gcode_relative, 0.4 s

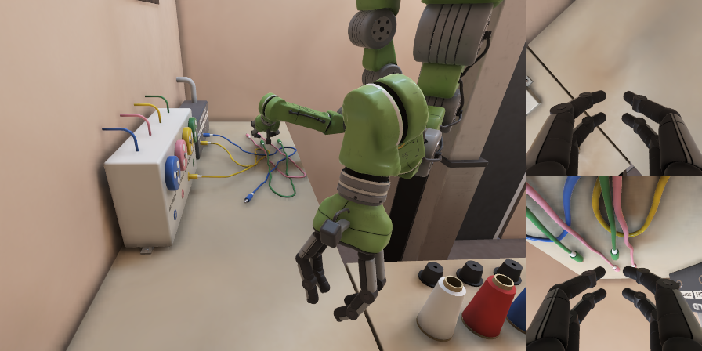R 406 -340 69, 4 -79 -61, 100 5 0, 24, tips 19 -20 146, 18 20 146, -18 19 147, -18 -20 147. L 381 543 137, 16 20 -97, 73 -68 -1, 24, tips 18 20 146, 18 -20 147, -18 -20 147, -18 20 146. Base. Camera 505 818 474, -8 -88 -47, -100 8 2

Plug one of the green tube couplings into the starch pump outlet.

T1 G91 G1 X-0.2 Y-8.9 Z-17.5 A3.0 B0.2 C1.5 S12.7
T1 M100 (thumb) 0.0 4.0 -1.2
T1 M100 (index) 0.0 -4.4 -1.4
T1 M100 (middle) 0.0 -5.9 -1.3
T1 M100 (ring) 0.0 6.1 -1.5
T2 G91 G1 X0.0 Y0.0 Z0.0 A0.0 B0.0 C0.0 S24.1
